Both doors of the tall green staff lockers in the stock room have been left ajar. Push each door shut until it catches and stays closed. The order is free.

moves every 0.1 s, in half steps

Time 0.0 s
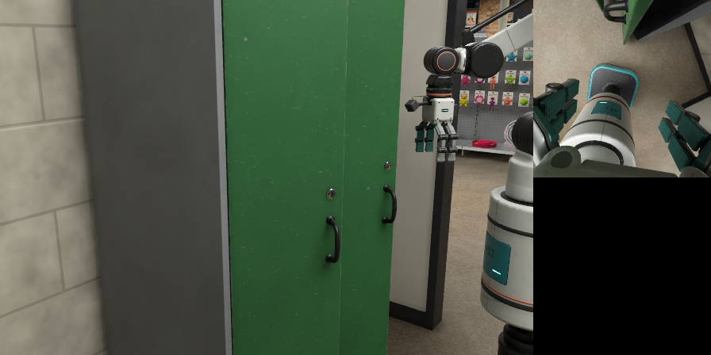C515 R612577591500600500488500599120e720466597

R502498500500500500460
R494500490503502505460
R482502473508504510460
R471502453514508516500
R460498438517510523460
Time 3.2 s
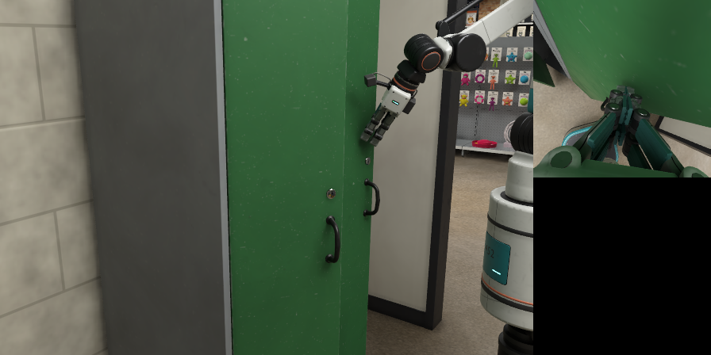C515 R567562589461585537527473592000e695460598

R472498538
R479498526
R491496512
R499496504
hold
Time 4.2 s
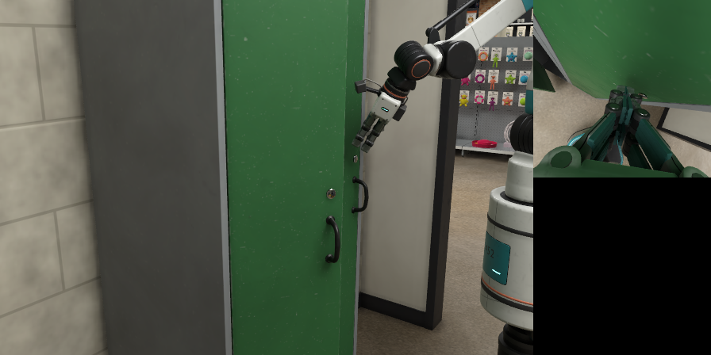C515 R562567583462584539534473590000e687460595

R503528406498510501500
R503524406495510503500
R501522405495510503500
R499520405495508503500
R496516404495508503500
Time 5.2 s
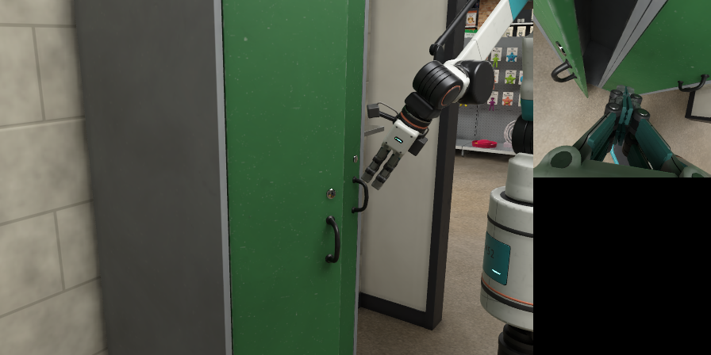C515 R559575528462584538549484585000e662465574

R479488406490506508500
R471478410487506511500
R461468418484506513500
R449460431484506514500
R436452453482504516500
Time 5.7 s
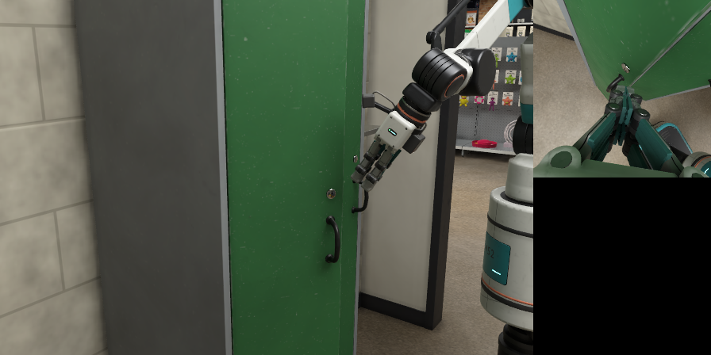C515 R548568505455584531556500583000e655470565

R428448474479504517500
R440458499482504516500
R458472512487502511500
R478482513494500507500
hold
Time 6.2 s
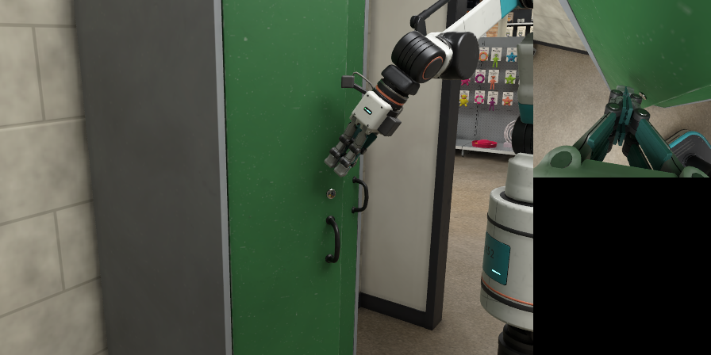C515 R536561504448582522557514581000e654470566

hold
hold
R496496526
R488496548
R484498562
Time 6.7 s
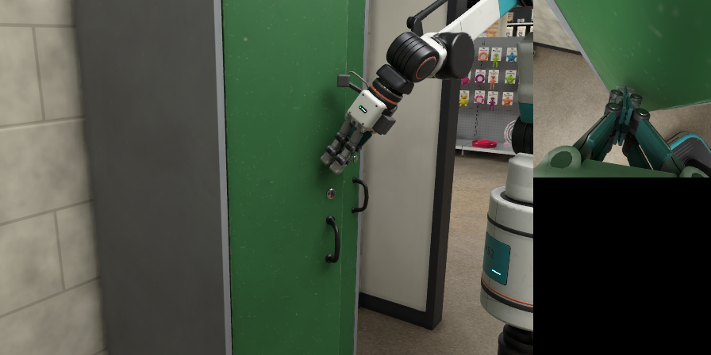C515 R534561511447582522557515581000e654469568

R484498562
R481496567
R476496570
R468496570
R463496565
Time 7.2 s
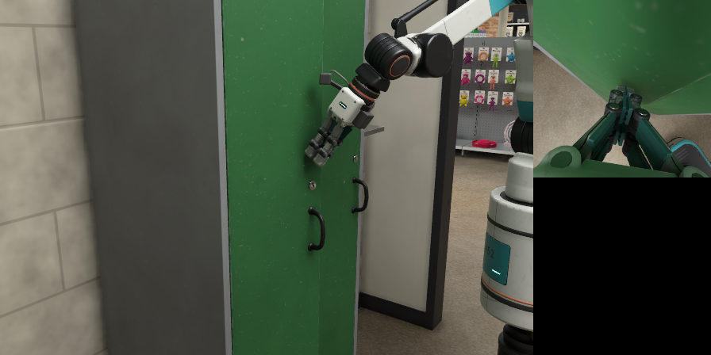C515 R526561529447582522557515581000e655467575

R462496559
R465496549
R472496536
R480496524
R491496512
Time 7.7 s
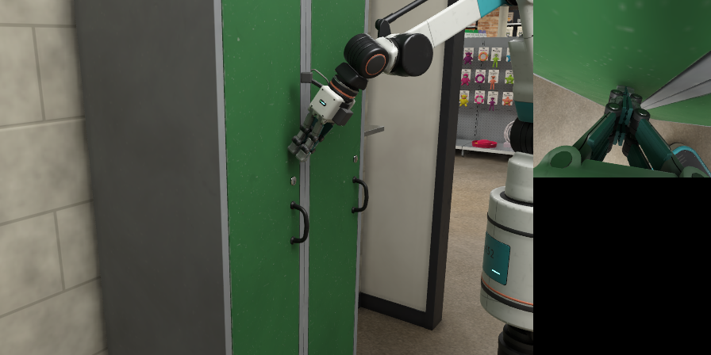C515 R518561539448582522557515581000e651468577

hold
hold
R514496493
R535496476500500502540
R559494455500498502540
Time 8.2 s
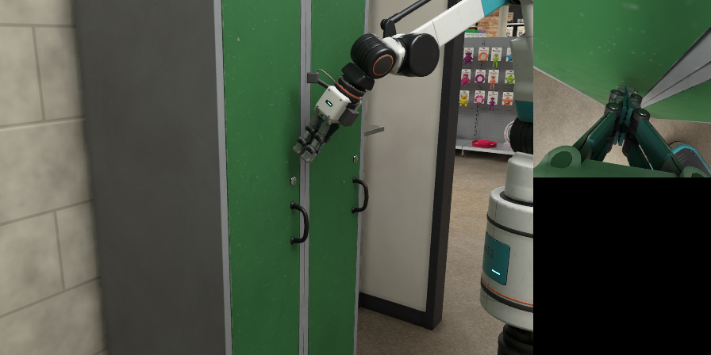C515 R523561535447582522557515581000e653467577

R574490445500498500540
R577488441500500500540
R572486444500502500540
R557486455500500500540
R538488471500500500540
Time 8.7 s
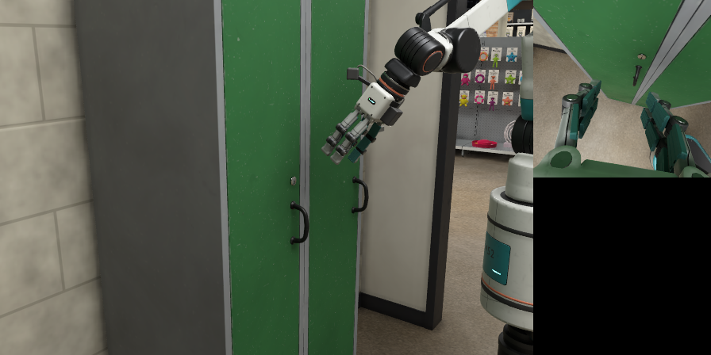C515 R541558520446581522556515581082e662465576

R518492486498500500540
R505496497499500498526
hold
R501496502500500500500
hold
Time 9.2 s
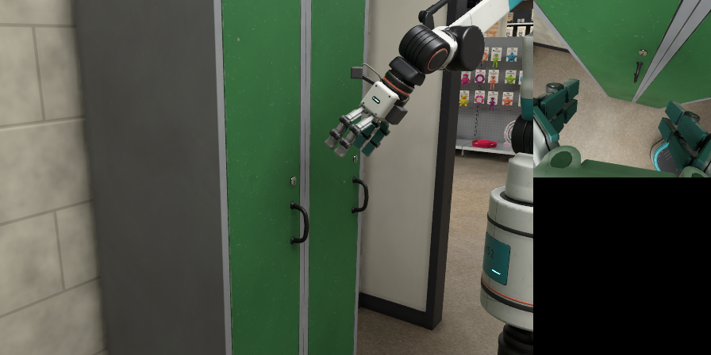C515 R542557519447582522557515581119e663464576

hold
hold
hold
hold
hold
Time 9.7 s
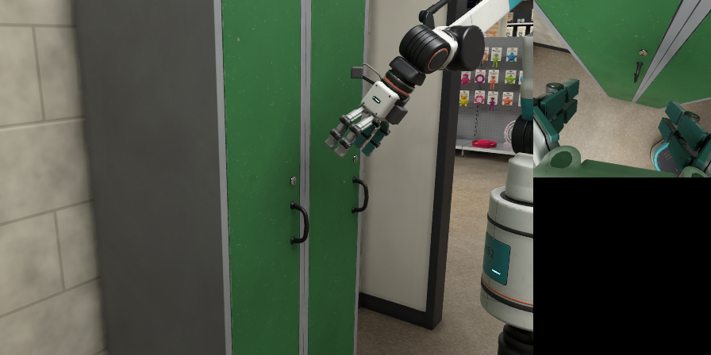C515 R542557519447582522557515581119e663464576

hold
hold
hold
hold
hold
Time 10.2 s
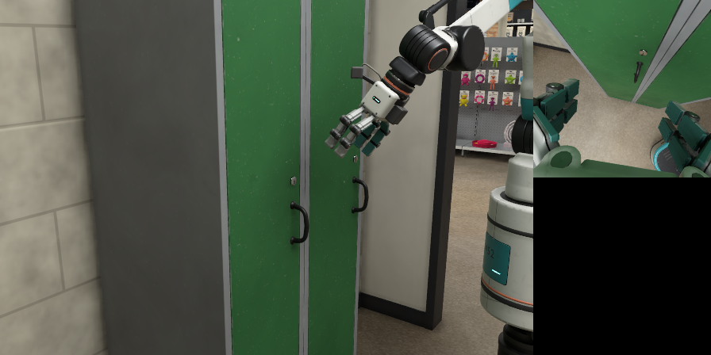C515 R542557519447582522557515581119e663464576

done
